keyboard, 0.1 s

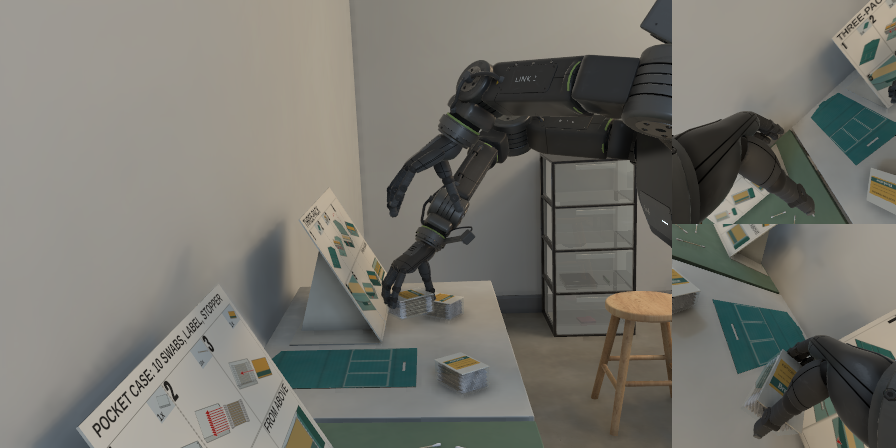R 122 445 1405, -5 100 -3, -89 -5 -44, 81, tips 13 -10 103, 18 85 105, 3 84 105, -10 84 102, -23 82 89. L 128 206 1120, 0 100 0, 99 0 -15, 81, tips 13 10 103, 18 -89 104, 3 -90 105, -11 -90 102, -24 -88 86. Base. Camera 532, -1 19 98, 100 7 0

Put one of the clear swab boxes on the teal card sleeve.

R> a17 r1 s23 e5 x13
